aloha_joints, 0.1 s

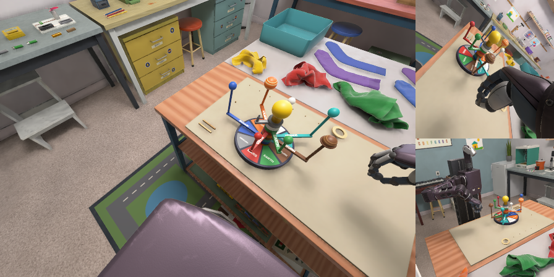R joints 83 71 -75 114 107 -66 -28, 432 -202 168, 0 -1 -100, 38 92 -1, 10, tips 13 26 104, 21 48 105, 5 49 105, -9 35 47, -18 35 43. Torso joints 560. Base. Camera 106 38 511, 43 32 -85, 59 -80 0
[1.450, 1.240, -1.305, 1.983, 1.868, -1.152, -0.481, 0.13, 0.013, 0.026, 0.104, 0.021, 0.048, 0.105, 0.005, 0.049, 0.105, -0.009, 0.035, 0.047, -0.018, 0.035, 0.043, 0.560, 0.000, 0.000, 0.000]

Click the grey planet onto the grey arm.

[1.519, 1.149, -1.306, 2.078, 1.840, -1.159, -0.300, 0.00, 0.014, 0.042, 0.099, 0.019, 0.041, 0.102, 0.005, 0.040, 0.101, -0.009, 0.035, 0.047, -0.018, 0.035, 0.043, 0.559, 0.000, 0.000, 0.000]
